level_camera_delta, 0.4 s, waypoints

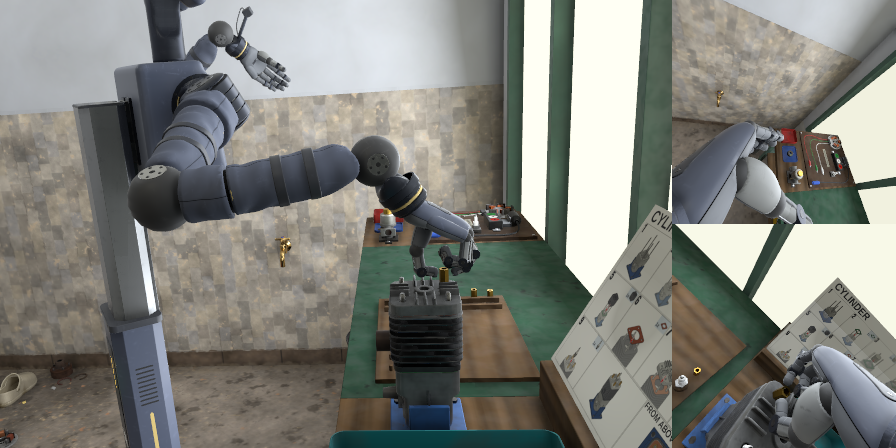R 148 332 873, 0 100 -1, 100 0 9, 9, tips 18 30 106, 18 64 108, 6 43 74, -10 40 65, -21 39 59. L -159 21 1869, 82 54 -17, 1 -32 -95, 96, tips 15 12 123, 21 -106 124, 4 -106 125, -13 -107 122, -28 -104 102. Base. Camera 576, -2 26 97, 100 7 0

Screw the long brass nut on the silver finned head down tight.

R503500502501412501501t500500500i500500500m500501500r500500500l500500500 L501500500 B500500500
